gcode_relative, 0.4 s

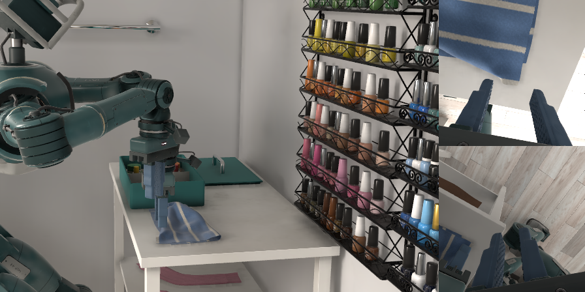R 319 -339 872, -1 0 -100, -71 -71 1, 18. L 355 -192 762, 0 1 -100, 0 -100 -1, 44. Base. Camera 128 -1768 1273, 22 95 -20, 98 -22 2

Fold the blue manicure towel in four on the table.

T2 G91 G1 X1.1 Y0.7 Z-10.2
